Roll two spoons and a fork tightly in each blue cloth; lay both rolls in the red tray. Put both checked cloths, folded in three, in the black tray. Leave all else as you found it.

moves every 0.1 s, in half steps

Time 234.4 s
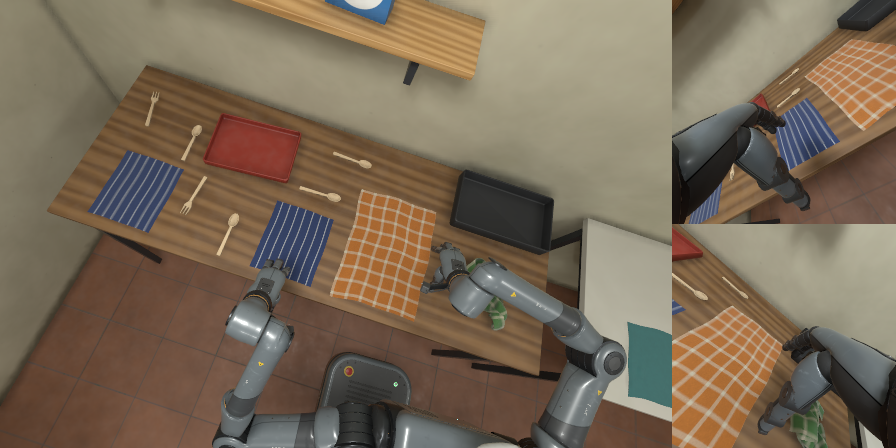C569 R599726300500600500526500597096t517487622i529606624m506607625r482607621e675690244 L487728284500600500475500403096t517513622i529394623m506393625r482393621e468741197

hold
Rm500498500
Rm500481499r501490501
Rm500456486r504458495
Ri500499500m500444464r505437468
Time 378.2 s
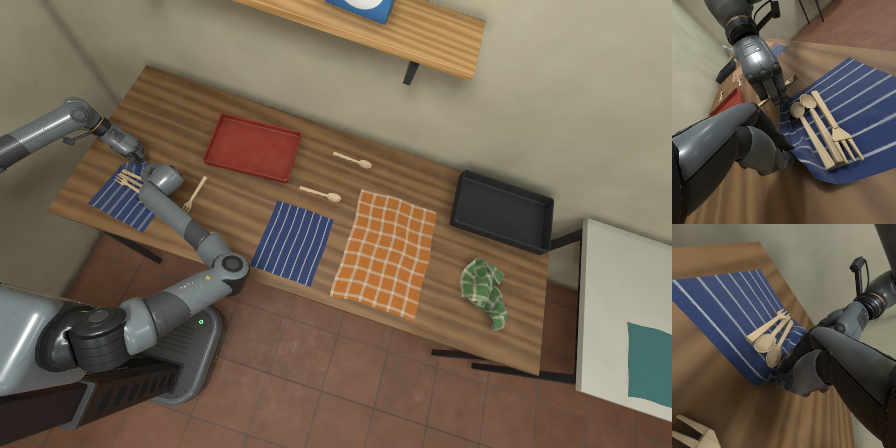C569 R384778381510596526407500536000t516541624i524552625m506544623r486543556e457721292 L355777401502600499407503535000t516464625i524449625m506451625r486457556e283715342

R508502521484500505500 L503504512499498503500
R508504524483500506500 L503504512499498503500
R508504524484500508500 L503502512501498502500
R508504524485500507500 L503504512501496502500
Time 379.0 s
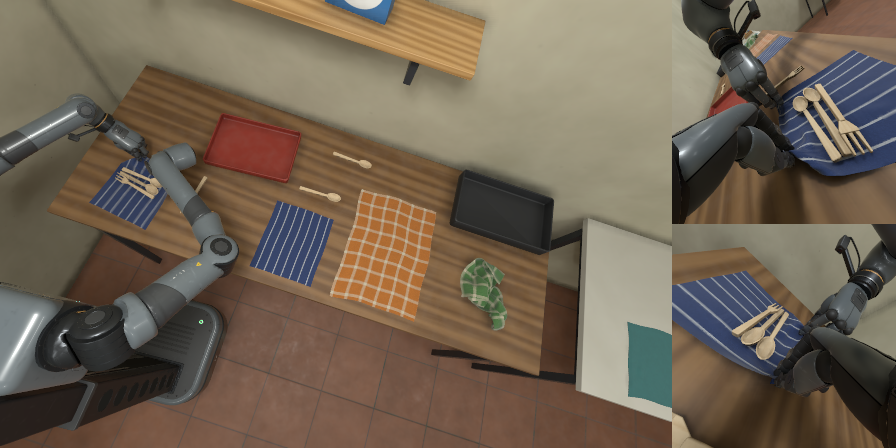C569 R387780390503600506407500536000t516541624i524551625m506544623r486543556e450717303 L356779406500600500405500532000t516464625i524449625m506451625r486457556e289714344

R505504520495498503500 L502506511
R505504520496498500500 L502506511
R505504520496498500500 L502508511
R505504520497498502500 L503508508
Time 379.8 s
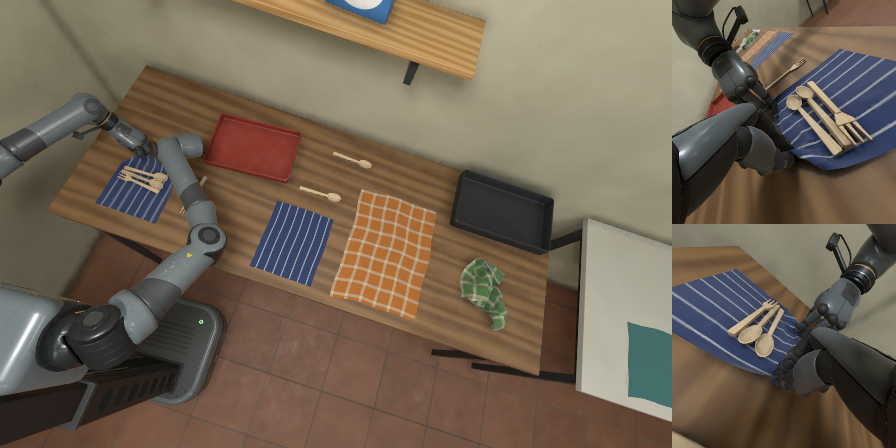C569 R389781397500600500406500534000t516541624i524551625m506544623r486543556e442716309 L357781410500600500405500532000t516464625i524449625m506451625r486457556e295713345

R500500500
R500500500
hold
Lt502480493
R503500498t503518492i499491496m500498497r500499502 L496500500t502487495i500504498m500502497r500501502
R508500497t501501498i501506501m500513502r500499505 L491500501t501500498i501491501m500490499r500501505
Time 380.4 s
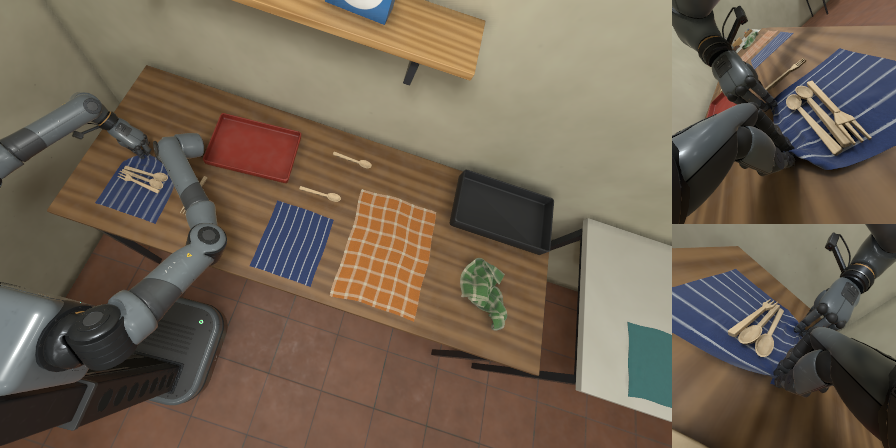C569 R390781397500600500406500534000t516541624i524552625m506545623r487542557e442716309 L356781410500600500405500532000t516464624i524449625m506450624r487458557e295713345

R510500496t500489500i501512500m500519502r500498509 L491500501t501509499i501484501m500484500r500502509
R508500497t500486500i501514500m500515501r500499508 L492500503t501511499i502483500m500482500r500502508
R508500497t500486501i501513500m500511501 L494500501i501487499m500488501r500501505
Rt500494500i500505499m500505500 L496498500t500505500i501494498m500495500r500500502
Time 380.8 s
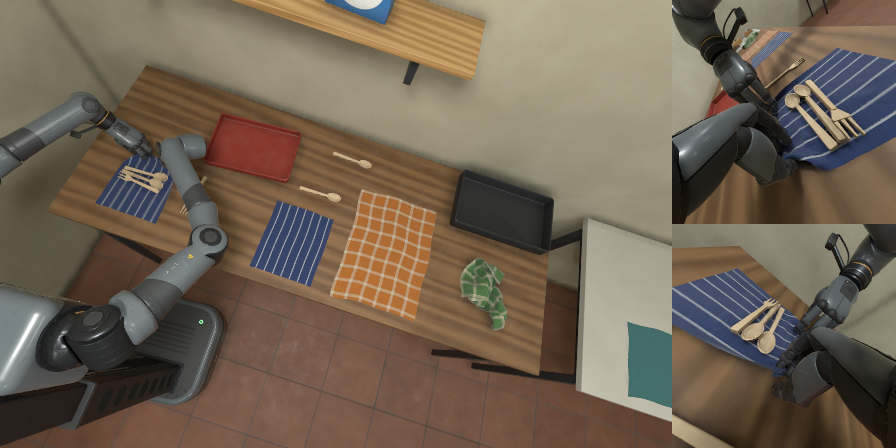C569 R391781396500600500406500534020t517528624i525567625m506563624r487541566e443716309 L354781410500600500405500532025t517474623i525433625m506432624r487460566e294713345

R503498501i500500499 Lt500501500r500500501
Rr500499501 Li500500499
L500500500
hold
R500498500
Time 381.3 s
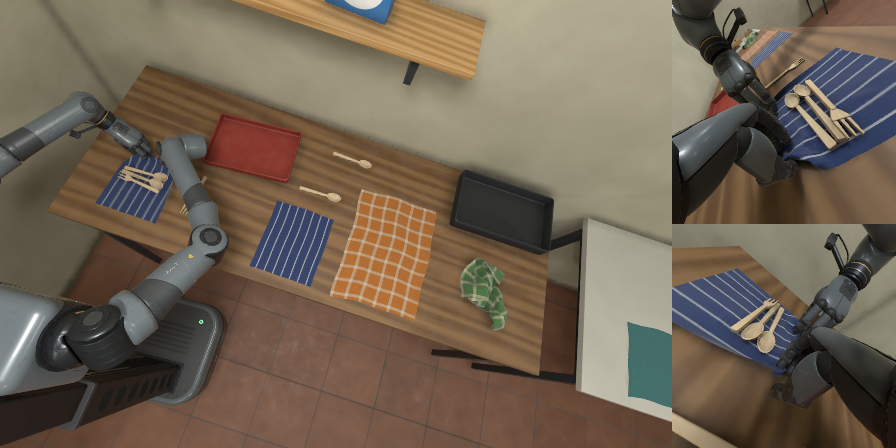C569 R392781396500600500406500534021t517528623i525566624m506565624r487540567e443716309 L354781410500600500405500532026t517474623i525432624m506432624r487460566e294713345

R500486500 L500490500
R501470497 L500478500
R499454491 L497466499
R496446486500502500500 L492458495e473484502
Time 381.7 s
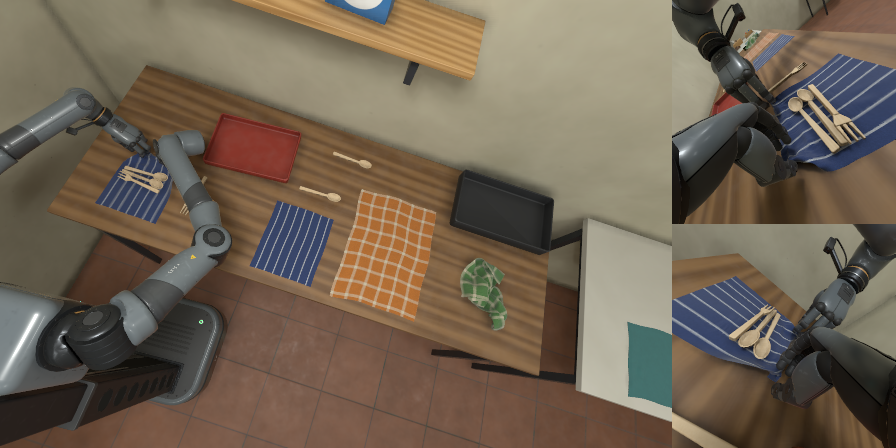C569 R392774395500600500406500534021t517528623i525565624m506565624r487540567e446714308 L354776411500600500405500532026t517474623i525432624m506432624r487460566e292712345

R496460486500514500500 L482462490e460486496
R497480488499526498500 L472470485e453492492
R497492488497532499500 L462482481
R495492489500534500500e527496479 L459488479
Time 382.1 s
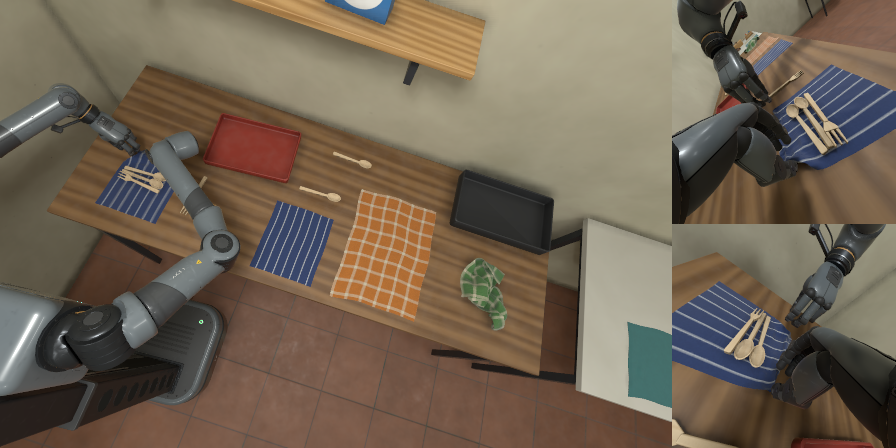C569 R391769393500600500414501552021t517528623i525565624m506565624r487540567e452712304 L348770407500600500405500532026t517474623i525432624m506432624r487460566e282710344

R494496487501534502500 L459492479
R496494486501534502500 L460494478
R497494483500534500500 L459494476
R495494484500534500500 L459494479
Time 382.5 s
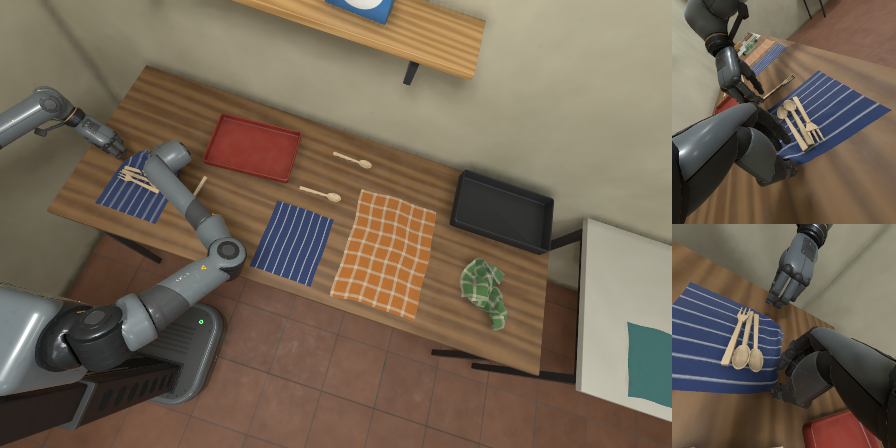C569 R390768390500600500430500571021t517528623i525565624m506565624r487540567e456713299 L339769402500600500405500532026t517474623i525432624m506432624r487460566e272710340

R495494484500534500500 L459494479
R494496483498534501500 L459494479
R494496483500536500500 L459494479
R494496483500534500500 L459494479
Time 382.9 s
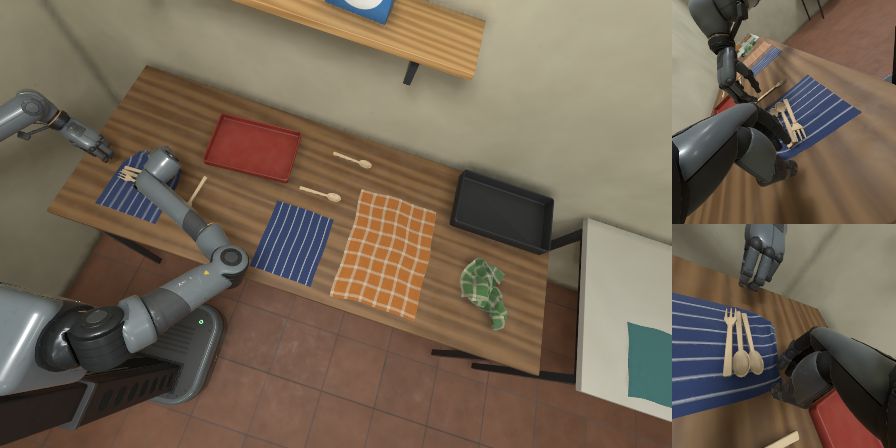C569 R389767387500600500448500585021t517528623i525565624m506565624r487540567e457717295 L331768399500600500405500532026t517474623i525432624m506432624r487460566e263709335

R494494483500534500500 L459494479
R495494484500534500500 L459494479
R495496484500534500500 L459494479
R495496484501534502500 L459494479
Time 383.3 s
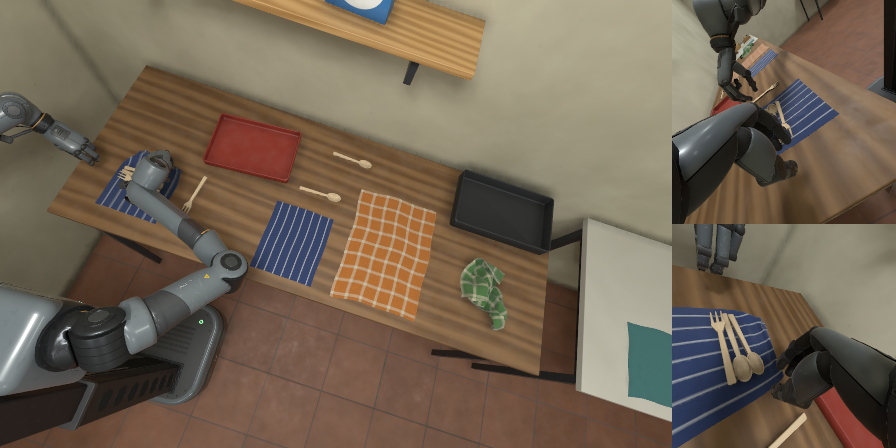C569 R387766383500600500474500597021t517528623i525565624m506565624r487540567e456721293 L321766393500600500405500532026t517474623i525432624m506432624r487460566e255707330

R495496484500530500500e493512497 L464496480e471482480
R496496486500524500500 L470496486
R499498491500518500500 L479496489
R499500494500512500500 L486498492
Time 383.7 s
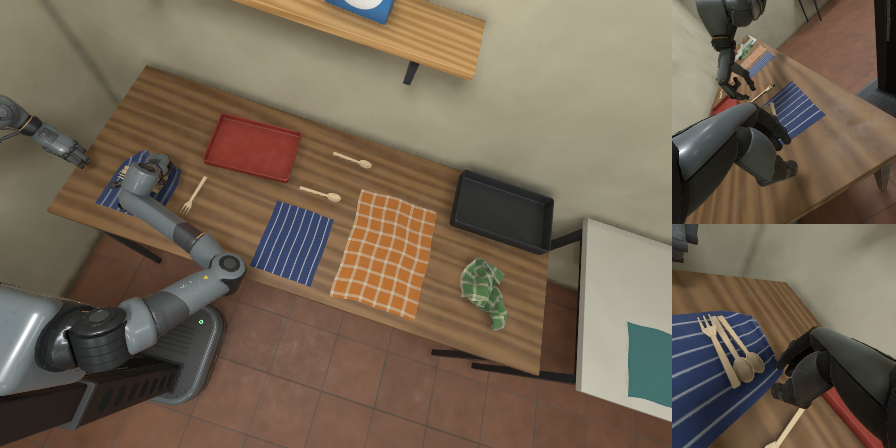C569 R387765380500600500491500600021t517528623i525565624m506565624r487540567e455724292 L315765390500600500405500532026t517474623i525432624m506432624r487460566e250704326

R500500496499506498500
R499500498 L497500499
hold
hold
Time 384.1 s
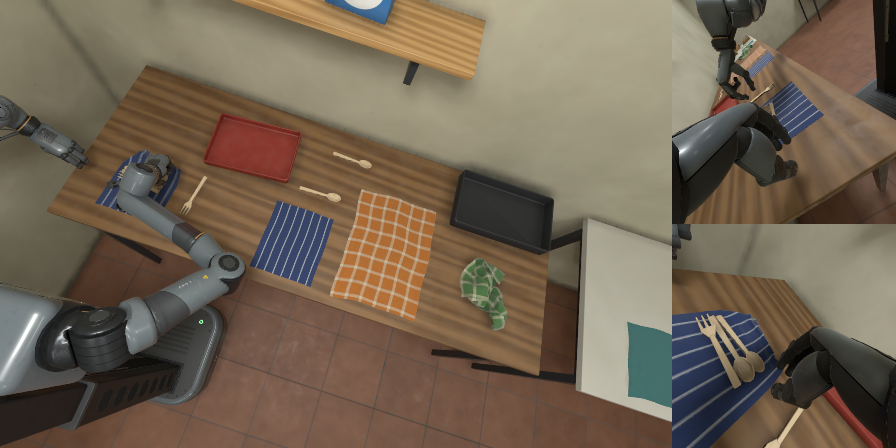C569 R387765380500600500493500600021t517528623i525565624m506565624r487540567e454724293 L314765390500600500405501532026t517474623i525432624m506432624r487460566e250704326

R493500500500504500500t500497500i500503500m500504500
R481502500500508500500t500491500i501509500m500509500
R469504500498512501500t500486500i501514500m500514500
R461506501498516501500t500483500i502516500m500516500
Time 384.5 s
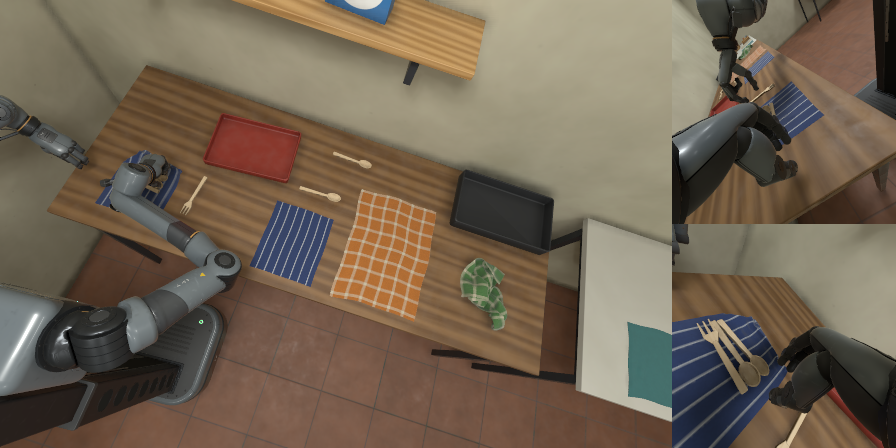C569 R382766380500600499500501600042t517518623i526576625m506576625r487540567e451726294 L314765390500600500405500532026t517474623i525432624m506432624r487460566e250704326

R458506500498520501500t500488500m500512500
R458506500498520501500
R458506500499518498500
R458506500499518498500
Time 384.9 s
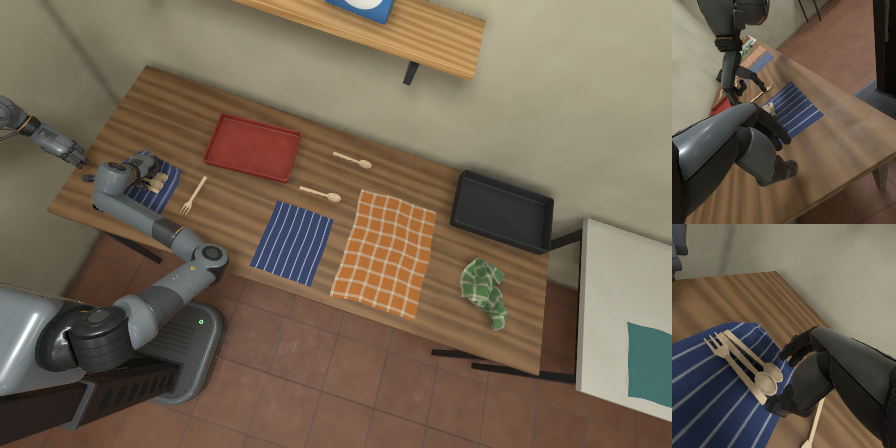C569 R374767380500600498512502599059t517509623i527584624m506585624r487540567e442729299 L314765390500600500405500532026t517474623i525432624m506432624r487460566e250704326

R458506500498518501500
R461506501498518501500e457504522
R461508501498520501500e454502521
R461514501498520501500e452504518
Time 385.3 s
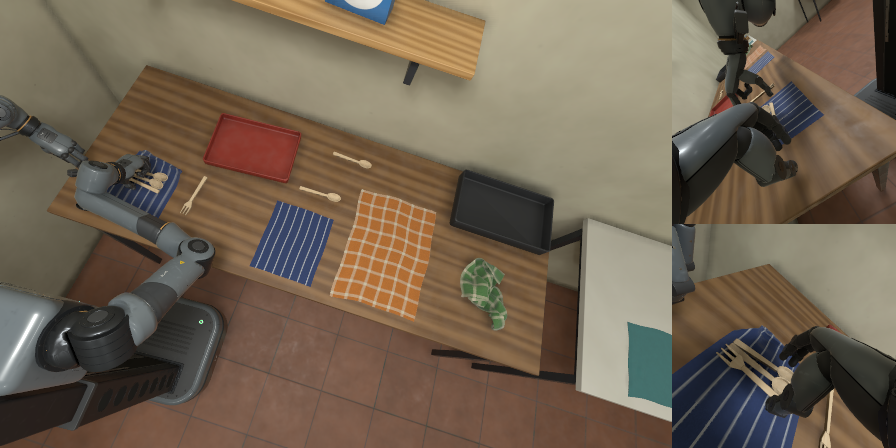C569 R364769380499600497528504596060t517509623i527584624m506585624r487540567e432731304 L314765390500600500405500532026t517474623i525432624m506432624r487460566e250704326

R467522499500512500500
R474528500
R481530500500500500500
R488528500
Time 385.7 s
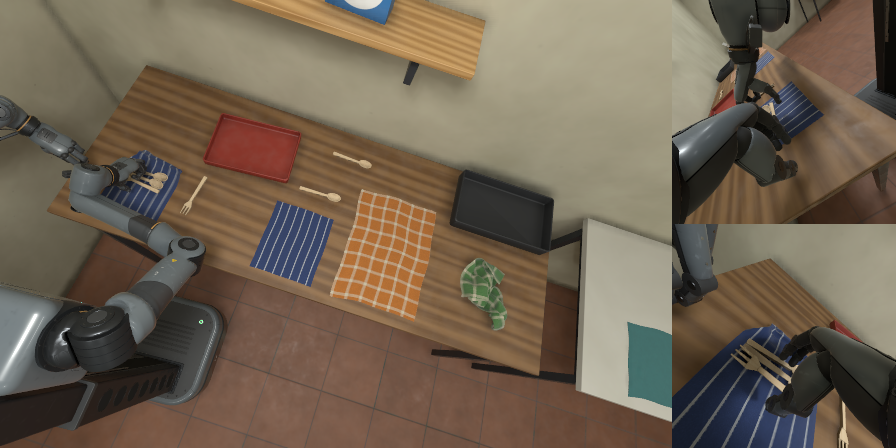C569 R359774381499600497532503595060t517509623i527584624m506585624r487540567e425732305 L314765390500600500405500532026t517474623i525432624m506432624r487460566e250704326

R493522500
R496514500
R498508501
hold
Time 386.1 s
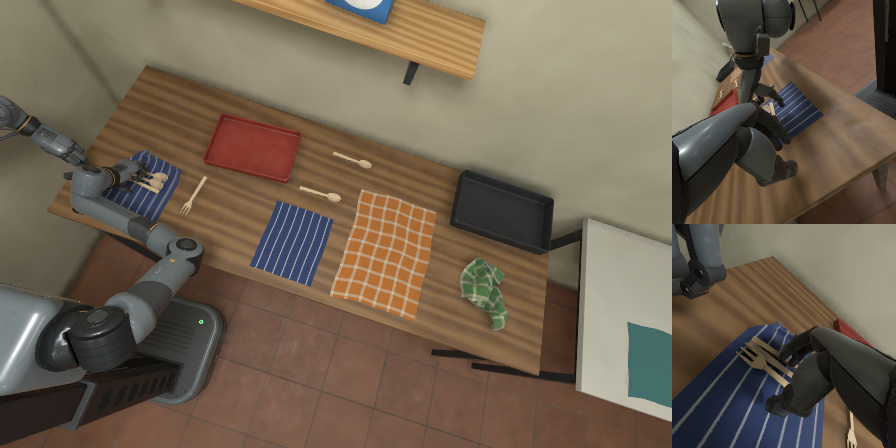C569 R358778381499600497532504595060t517509623i527584624m506585624r487540567e424733305 L314765390500600500405500532026t517474623i525432624m506432624r487460566e250704326

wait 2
R500502500
R500504500
R499508498
R501510497
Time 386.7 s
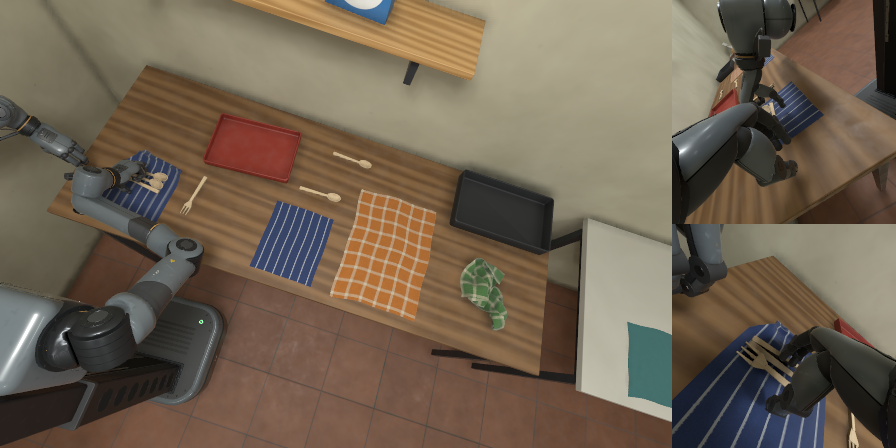C569 R358779381499600497532504595060t517509623i527584624m506585624r487540567e424733304 L314765390500600500405500532026t517474623i525432624m506432624r487460566e250704326

R502510499
R500510500
R500510500
R500508500
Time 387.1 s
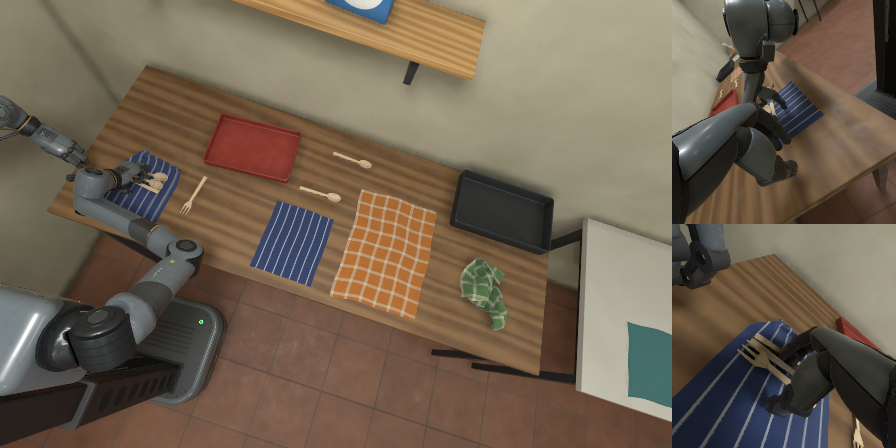C569 R358781381499600497532504595060t517509623i527585624m506585624r487540567e424734304 L314765390500600500405500532026t517474623i525432624m506432624r487460566e250704326

R500506500
R499504498
hold
hold
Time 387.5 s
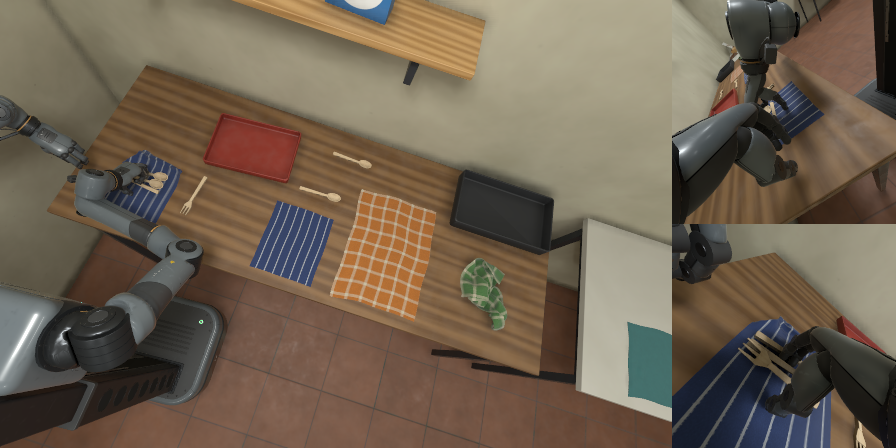C569 R358782380499600497532504595060t517509623i527585624m506585624r487540567e424734304 L314765390500600500405500532026t517474623i525432624m506432624r487460566e250704326

hold
R501500497
R499498494
R498498489
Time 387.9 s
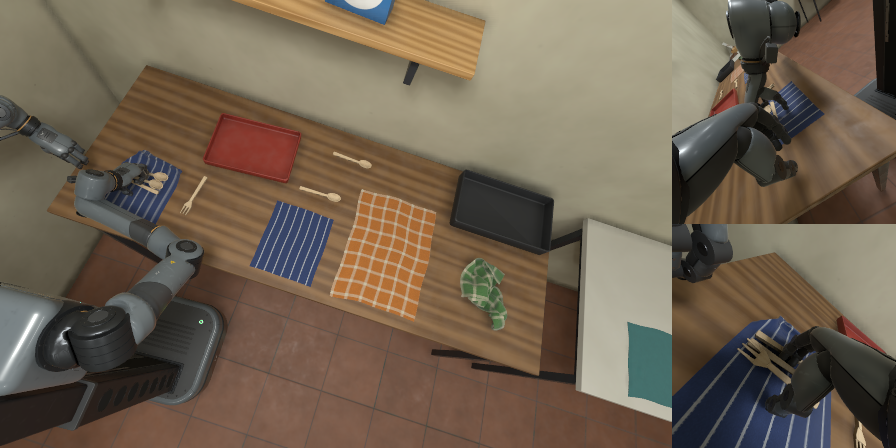C569 R357782380499600497532504595060t517509623i527585624m506585624r487540567e424734303 L314765390500600500405500532026t517474623i525432624m506432624r487460566e250704326

R497500488
R497500488
R497500488
R497500488
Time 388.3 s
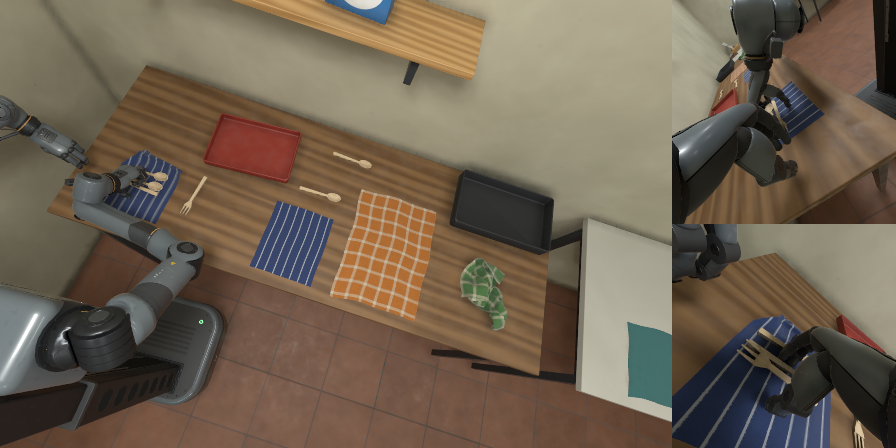C569 R357782377499600497532503595060t517509623i527585624m506585624r487540567e424735302 L314765390500600500405500532026t517474623i525432624m506432624r487460566e250704326

R497500488
R496500486
R496500486
R497500488
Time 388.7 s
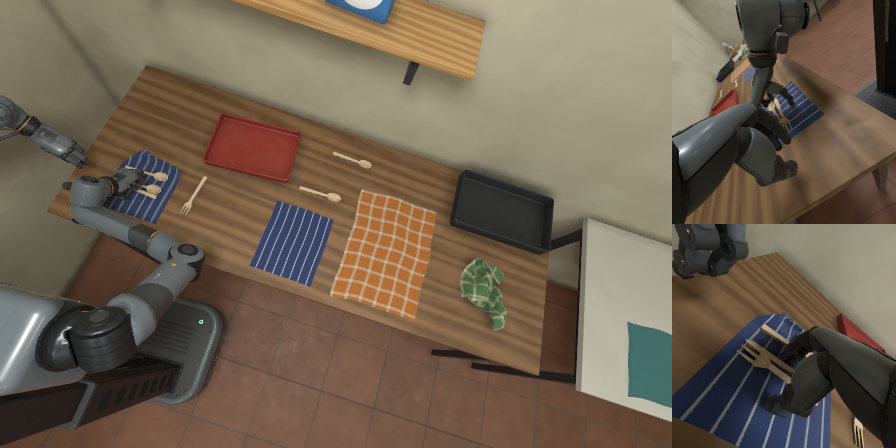C569 R356782374499600497532504595060t517509623i527585624m506585624r487540567e424736301 L314765390500600500405500532026t517474623i525432624m506432624r487460566e250704326

R499500487e504498500
R497500488
R496500490
R497500492
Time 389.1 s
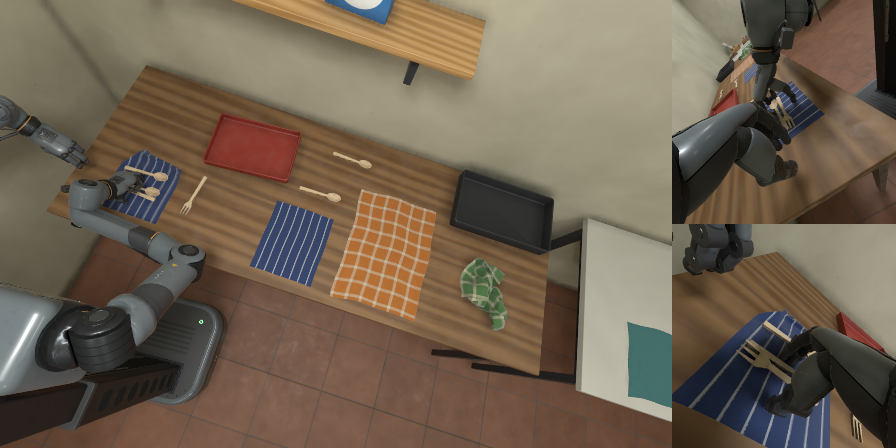C569 R355782372499600497532503595060t517509623i527585624m506585624r487540567e425736301 L314765390500600500405500532026t517474623i525432624m506432624r487460566e250704326

hold
hold
hold
R500494500
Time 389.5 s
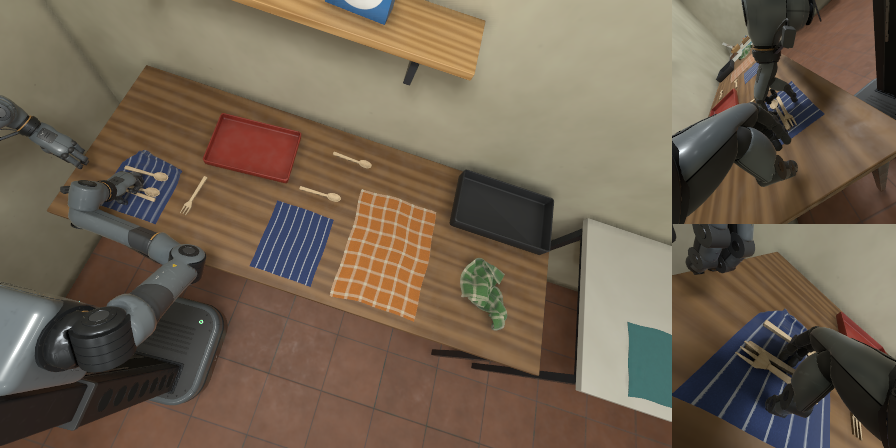C569 R355782372499600497532504595060t517509623i527585624m506585624r487540567e425736301 L314765390500600500405500532026t517474623i525432624m506432624r487460566e250704326

R500486500
R501478502
R501476502
R501482502
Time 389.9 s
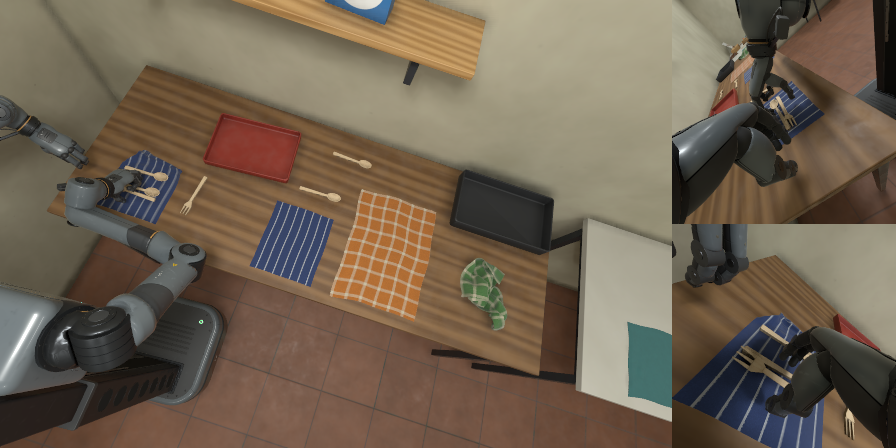C569 R355777372499600497532503595060t517509623i527585624m506585624r487540567e425736301 L314765390500600500405500532026t517474623i525432624m506432624r487460566e250704326

hold
R500500500
hold
R500498500t500505500i500497500m500497500
R503492508t500510500i499491500m500492500
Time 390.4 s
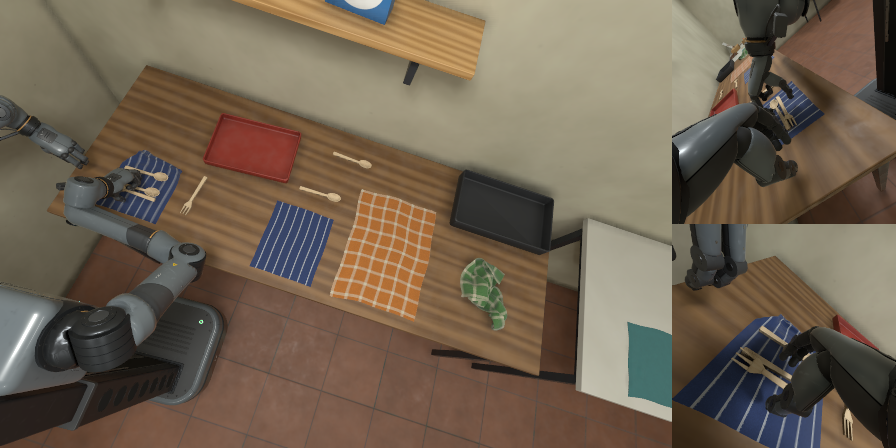C569 R355777372499600497532504595059t517509623i527584624m506585624r487540567e425735302 L314765390500600500405500532026t517474623i525432624m506432624r487460566e250704326

R505486516t500514500i499488500m500488500
R506488522502498499500t500512500i499488500m500488500
R507494526t500510500i499489500m500488500
R508498528502498499500t500501500i500499500m500499500
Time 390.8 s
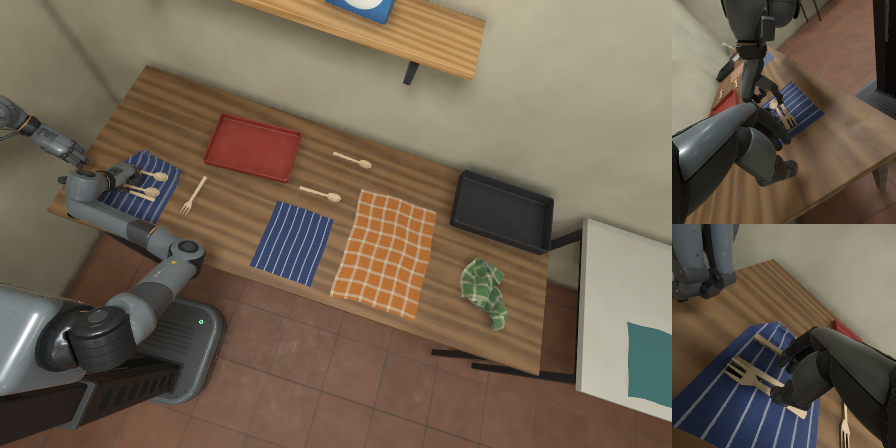C569 R357775377499600497531503595028t517525624i525569625m506569625r487540567e425734303 L314765390500600500405500532026t517474623i525432624m506432624r487460566e250704326

R508500528503496501500t501509498i500495499m500495498r500501498
R508500528t500502500i500498500m500497500r500501500
R510502527500498500500t501504499m500497499r500500499
R507502526500496500500t501512497i499494499m500494499r500500498e500486512
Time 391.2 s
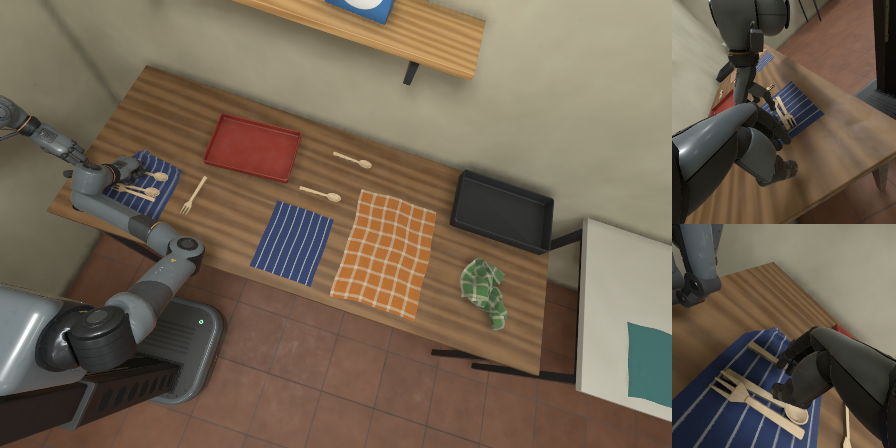C569 R359775383499600498528502596021t517529623i525566624m506566624r487540566e425732305 L314765390500600500405500532026t517474623i525432624m506432624r487460566e250704326

R507500526t500501500i500499500m500499500r500499500e503486512
R510500527502498499500t500507499i500496499m500496500r500500499
R510502527502498499500t499493502i500503501m500502501r500500502
R507502526503496501500m500502501
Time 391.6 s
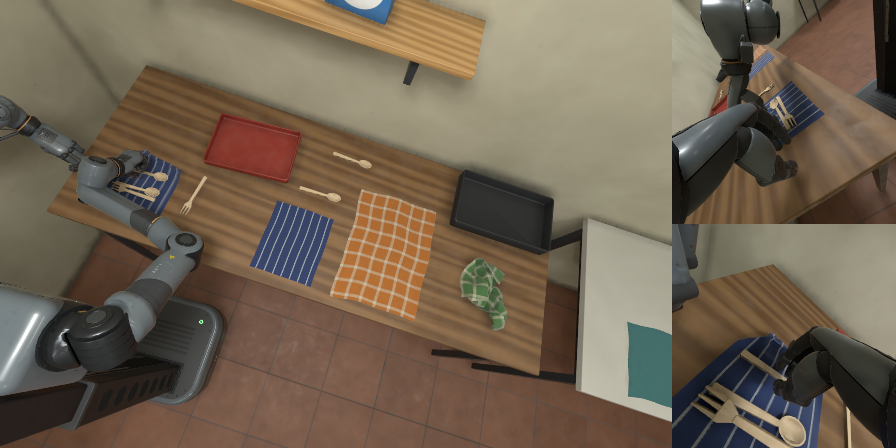C569 R360776389500600499526501596016t517532623i525564624m506564624r487540566e424730307 L314765390500600500405500532026t517474623i525432624m506432624r487460566e250704326

R506508522503496501500
R506516517i500501500
R504522510
R500524504
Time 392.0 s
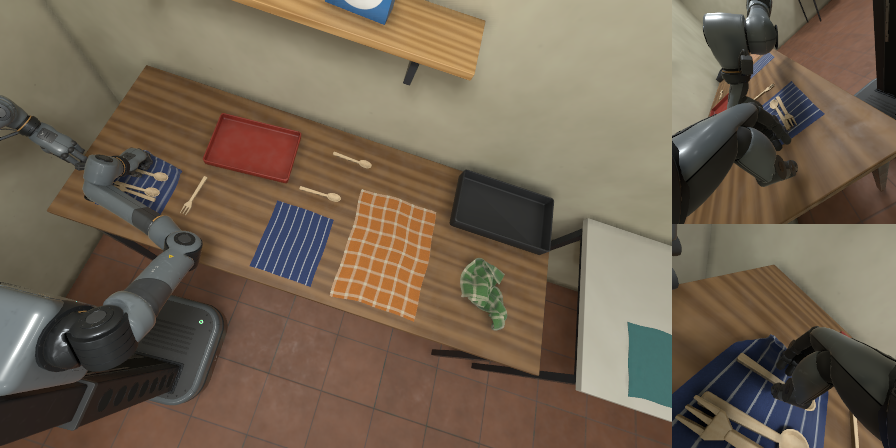C569 R361779393500600499525501597022t517528623i525566625m506566625r487540567e424729308 L314765390500600500405500532026t517474623i525432624m506432624r487460566e250704326

R500522500
R499516498
R500510500
R500504500
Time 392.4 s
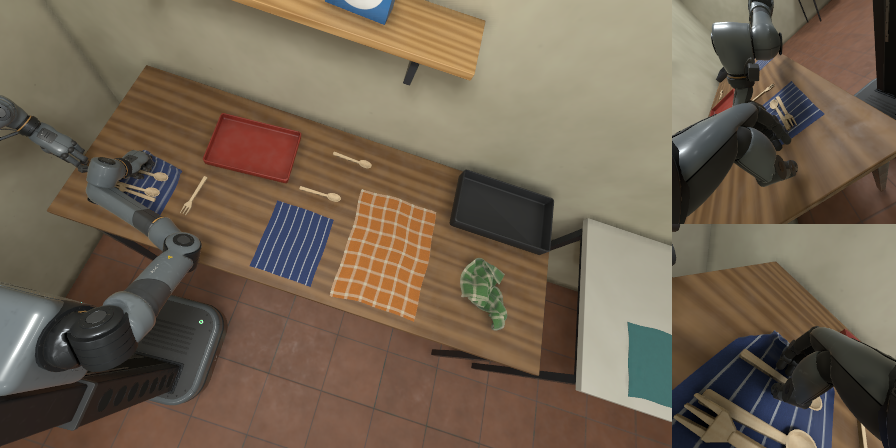C569 R361782393500600500525500597022t517528623i525566625m506566625r487540567e423730307 L314765390500600500405500532026t517474623i525432624m506432624r487460566e250704326

hold
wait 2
R500500500t500505500i500496500m500495500
hold
Ri500495500m500495500
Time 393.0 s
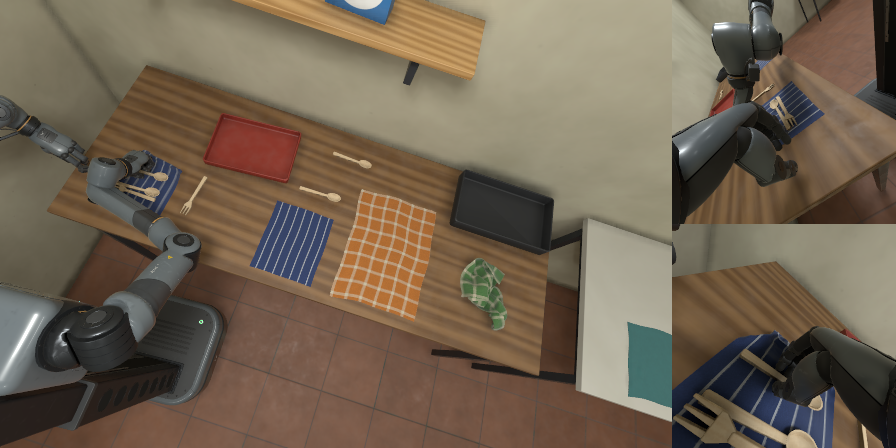C569 R361783393500600500525500597014t517532623i525563625m506562625r487540567e423730307 L314765390500600500405500532026t517474623i525432624m506432624r487460566e250704326

Rt500504500i500495500m500495500
Rt500504500i500495500m500495500
Ri500495500m500495500
Rt500499500i500495500m500500499
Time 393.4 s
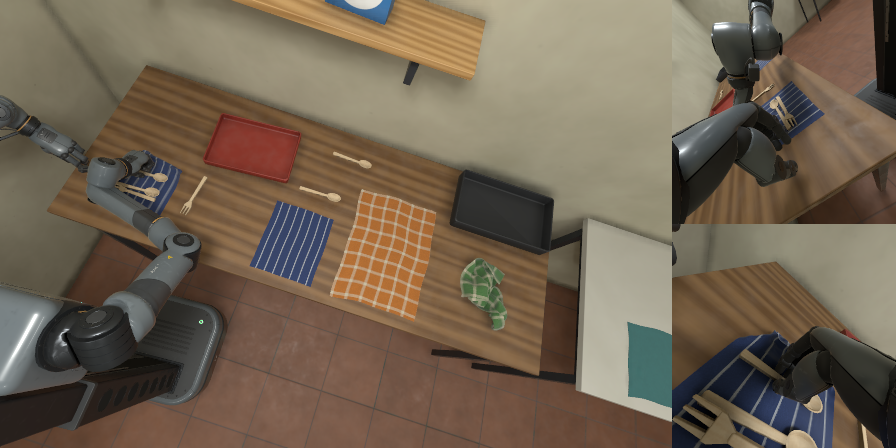C569 R361782393500600500525500597008t517534624i525558625m506558625r487540567e423730307 L314765390500600500405500532026t517474623i525432624m506432624r487460566e250704326

Rt501503499i500499499m500498499
Rt501508497i500498498m500497498r500500497
Ri500499499
Rt501507498i500497499r500500497
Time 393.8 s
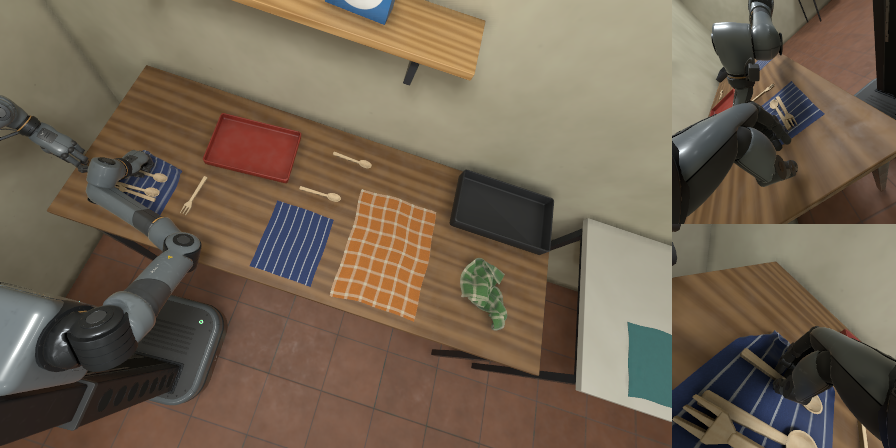C569 R361782393500600500525500597007t517535623i525559624m506557624r487540565e423730307 L314765390500600500405500532026t517474623i525432624m506432624r487460566e250704326

Rr500500497
Rt500506499r500500497
Rr500500497
hold
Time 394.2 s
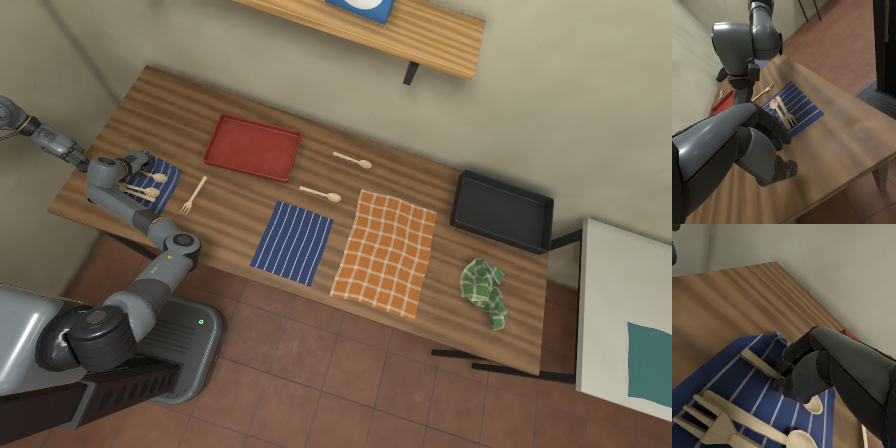C569 R361782393500600500525500597007t517535623i525559624m506557624r487540561e423730307 L314765390500600500405500532026t517474623i525432624m506432624r487460566e250704326

Rr500501498
hold
hold
R500496500r500501498
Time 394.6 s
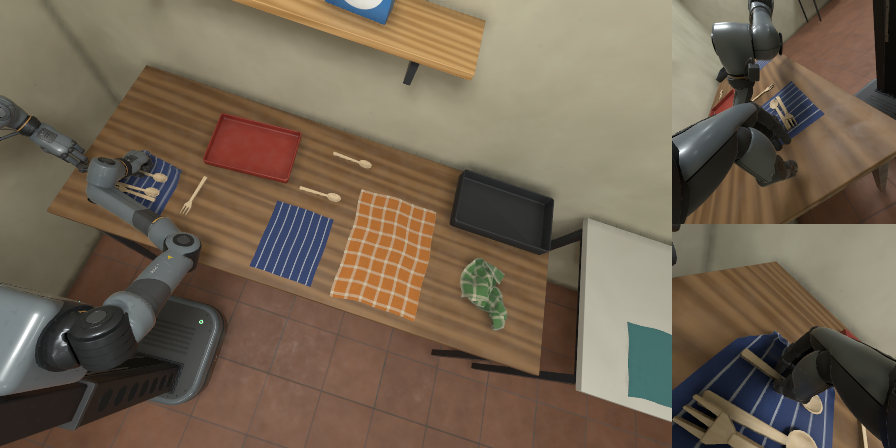C569 R361782393500600500525500597007t517535624i525559624m506557624r487541559e423730307 L314765390500600500405500532026t517474623i525432624m506432624r487460566e250704326

R502490499
R502482499
R500476500
R498476497
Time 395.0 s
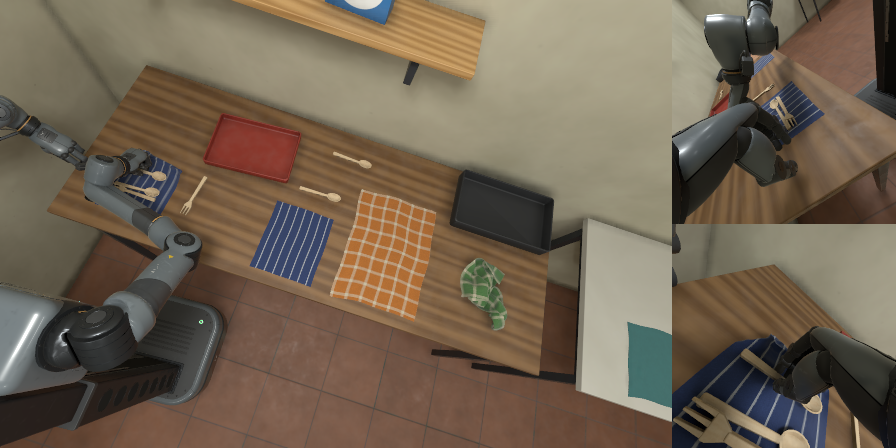C569 R361778393500600500525500597007t517535624i525558624m506557624r487542558e423730307 L314765390500600500405500532026t517474623i525432624m506432624r487460566e250704326

R496480490
R497486483
R496492479
R495498477e507502496
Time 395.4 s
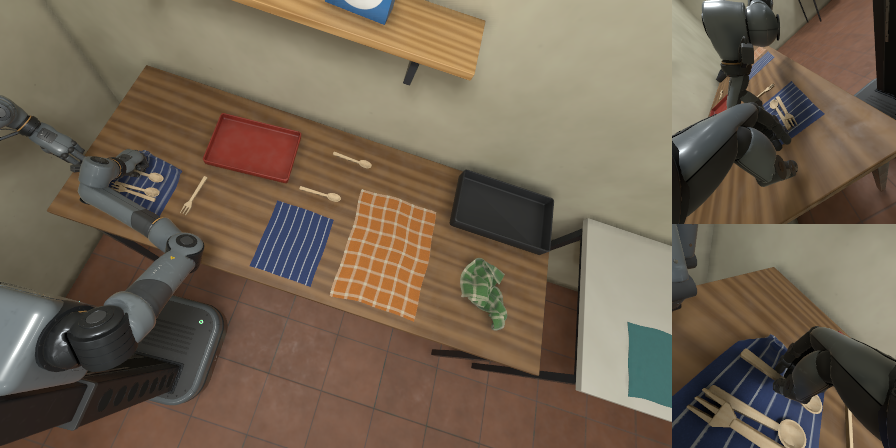C569 R360776389500600500525500597007t517535624i525558624m506557624r487542558e425730307 L314765390500600500405500532026t517474623i525432624m506432624r487460566e250704326

R492500476e507502496
R492500476e504504495
R492502476e503508493
R492500476e503508493
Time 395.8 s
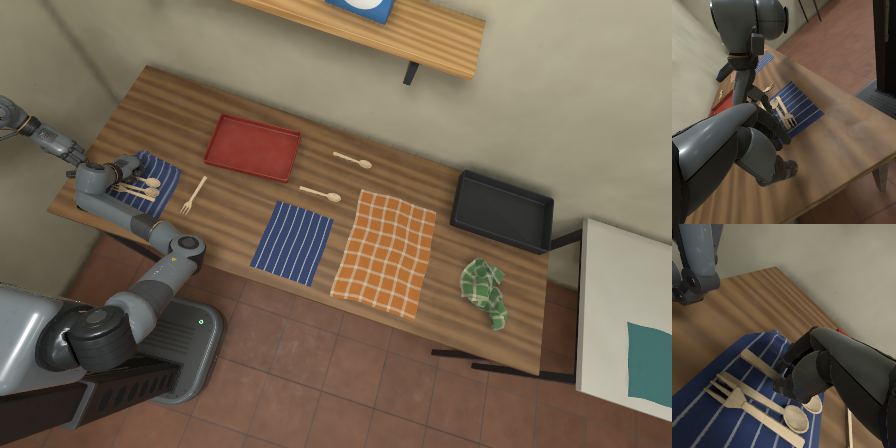C569 R359776384500600500525500597007t517535624i525558624m506557624r487542558e426731305 L314765390500600500405500532026t517474623i525432624m506432624r487460566e250704326

R494500475e503508493
R494500475e503506493
R494502478
R494504483
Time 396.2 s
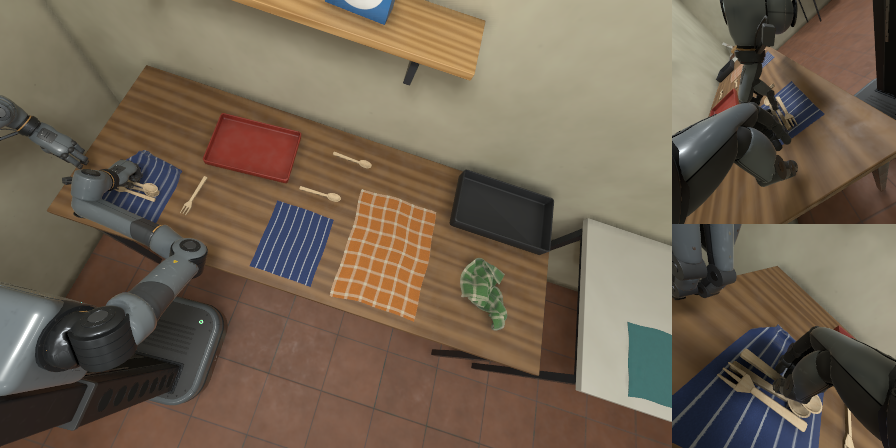C569 R357776379500600500525500597007t517535624i525558624m506557624r487542558e427733304 L314765390500600500405500532026t517474623i525432624m506432624r487460566e250704326

R496508486
R499510494
R501508497
R500504500
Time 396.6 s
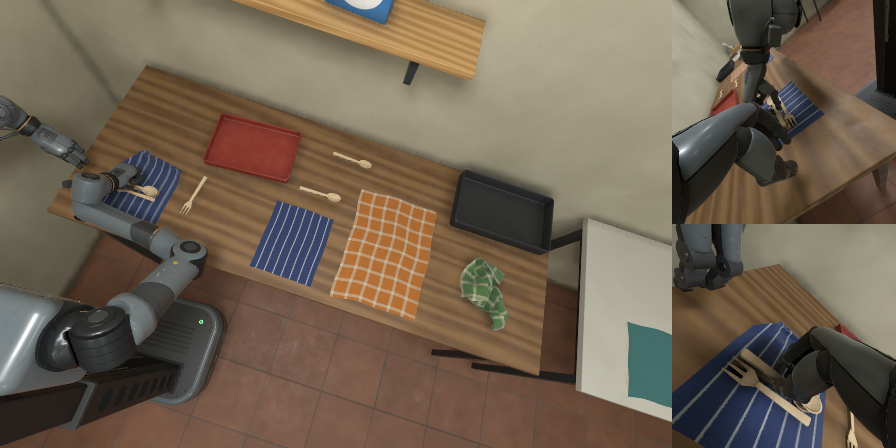C569 R357778378500600500525500597007t517535624i525558624m506557624r487542558e427734303 L314765390500600500405500532026t517474623i525432624m506432624r487460566e250704326

hold
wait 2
R500500500
R500502500500498500500
R500504500
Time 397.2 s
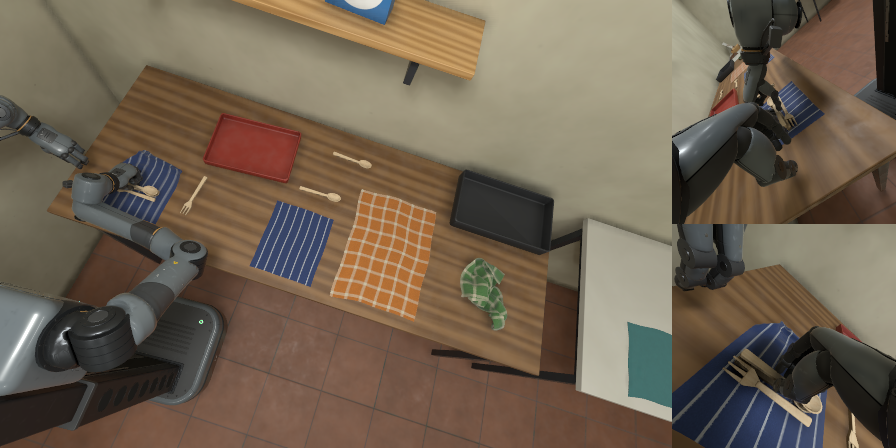C569 R357778378500600500524500597007t517535624i525558624m506557624r487542558e427734303 L314765390500600500405500532026t517474623i525432624m506432624r487460566e250704326

R500506500500498500500
R500506500
R502506499500498500500
R502506499
